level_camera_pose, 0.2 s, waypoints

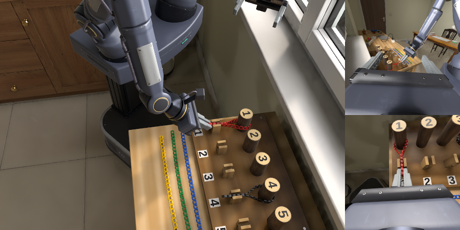R 100 759 499, 66 74 11, 15 0 -99, 6. L 240 539 732, -44 10 -89, -90 -3 44, 110. Camera 801, 0 82 58, 100 1 0
R525690375566574511515500401006 L560635433456510411410497544110

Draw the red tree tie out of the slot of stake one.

R525689375566574511515500401006
